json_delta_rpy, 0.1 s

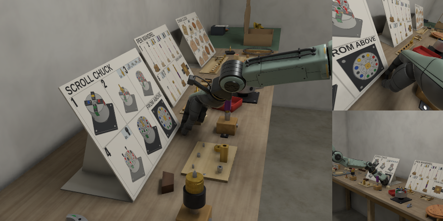R 703 -339 20, 44 5 -90, 4 -100 -4, 7, tips 20 39 149, 20 78 150, 8 53 82, -14 50 74. Base. Camera 768 598 468, -1 -92 -38, -100 2 -2

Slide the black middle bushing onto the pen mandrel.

{"arm": {"position": {"x": -3.4, "y": 3.7, "z": 2.7}, "rotation": {"roll": 0.0, "pitch": 0.0, "yaw": -0.5}, "grip": 0.03}}
